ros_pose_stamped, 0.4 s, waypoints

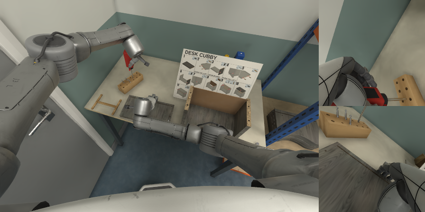R 610 18 806, -3 1 -100, 94 -35 -3, 104, tips 6 -38 116, 25 137 118, 6 136 118, -12 136 116. L 839 92 989, 17 45 -88, -92 39 2, 35, tips 14 -24 134, 24 -75 136, 6 -75 135, -11 -73 132. Base. Head -5 56. Camera 128 -6 1574, 55 -5 -83, -9 -100 0
right_pose: {position: {x: 0.6095, y: 0.0177, z: 0.8059}, orientation: {x: -0.821, y: -0.571, z: 0.007, w: 0.012}}
right_gripper: {position: 0.1037}
right_thumb: {thumb_x: 0.0059, thumb_y: -0.0376, thumb_z: 0.1159}
right_index: {index_x: 0.0248, index_y: 0.1369, index_z: 0.1175}
right_middle: {middle_x: 0.0063, middle_y: 0.1360, middle_z: 0.1180}
right_ring: {ring_x: -0.0118, ring_y: 0.1357, ring_z: 0.1155}
left_pose: {position: {x: 0.8395, y: 0.0917, z: 0.9886}, orientation: {x: -0.534, y: 0.808, z: 0.147, w: 0.202}}
left_gripper: {position: 0.0351}
left_thumb: {thumb_x: 0.0142, thumb_y: -0.0238, thumb_z: 0.1336}
left_index: {index_x: 0.0241, index_y: -0.0754, index_z: 0.1357}
left_middle: {middle_x: 0.0057, middle_y: -0.0748, middle_z: 0.1354}
left_ring: {ring_x: -0.0112, ring_y: -0.0726, ring_z: 0.1316}
base: {forward: 0.0000, left: 0.0000, turn_left: 0.000}
head: {pan: -0.089, tilt: 0.976}

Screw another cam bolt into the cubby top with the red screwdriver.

right_pose: {position: {x: 0.6088, y: 0.0170, z: 0.8042}, orientation: {x: -0.819, y: -0.574, z: 0.004, w: 0.010}}
right_thumb: {thumb_x: 0.0048, thumb_y: -0.0298, thumb_z: 0.1210}
right_index: {index_x: 0.0260, index_y: 0.1357, index_z: 0.1182}
right_middle: {middle_x: 0.0067, middle_y: 0.1347, middle_z: 0.1193}
right_ring: {ring_x: -0.0110, ring_y: 0.1336, ring_z: 0.1164}
left_pose: {position: {x: 0.8386, y: 0.0899, z: 0.9840}, orientation: {x: -0.532, y: 0.812, z: 0.155, w: 0.187}}
left_gripper: {position: 0.0192}
left_thumb: {thumb_x: 0.0192, thumb_y: -0.0728, thumb_z: 0.1116}
left_index: {index_x: 0.0214, index_y: -0.0451, index_z: 0.1245}
left_middle: {middle_x: 0.0061, middle_y: -0.0582, middle_z: 0.1291}
left_ring: {ring_x: -0.0104, ring_y: -0.0662, ring_z: 0.1294}
base: {forward: 0.0005, left: 0.0000, turn_left: 0.001}
